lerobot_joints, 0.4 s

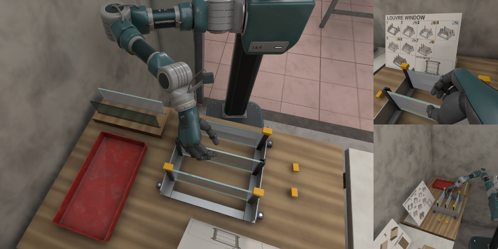R joints 119 79 -113 124 -103 42 -100, 514 -176 150, 15 62 -77, 97 -22 1, 21, tips 15 30 124, 21 65 125, 4 66 125, -12 65 122, -28 67 109. Torso joints 590. Camera 766 -203 731, -48 -8 -87, -6 100 -6
{"j1.pos": 119.5, "j2.pos": 78.6, "j3.pos": -113.1, "j4.pos": 124.4, "j5.pos": -103.1, "j6.pos": 42.2, "j7.pos": -99.6, "grip.pos": 22, "thumb_x.pos": 15.4, "thumb_y.pos": 29.9, "thumb_z.pos": 123.6, "index_x.pos": 20.9, "index_y.pos": 64.8, "index_z.pos": 124.6, "middle_x.pos": 4.2, "middle_y.pos": 66.3, "middle_z.pos": 124.5, "ring_x.pos": -12.5, "ring_y.pos": 65.5, "ring_z.pos": 121.7, "little_x.pos": -27.8, "little_y.pos": 67.4, "little_z.pos": 109.2, "t1.pos": 590.5}

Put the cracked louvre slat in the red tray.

{"j1.pos": 115.0, "j2.pos": 77.4, "j3.pos": -114.5, "j4.pos": 125.4, "j5.pos": -110.6, "j6.pos": 38.4, "j7.pos": -94.2, "grip.pos": 16, "thumb_x.pos": 15.4, "thumb_y.pos": 34.0, "thumb_z.pos": 123.7, "index_x.pos": 21.3, "index_y.pos": 62.2, "index_z.pos": 125.0, "middle_x.pos": 4.2, "middle_y.pos": 64.6, "middle_z.pos": 125.0, "ring_x.pos": -12.5, "ring_y.pos": 63.2, "ring_z.pos": 121.7, "little_x.pos": -27.7, "little_y.pos": 65.4, "little_z.pos": 109.2, "t1.pos": 590.5}
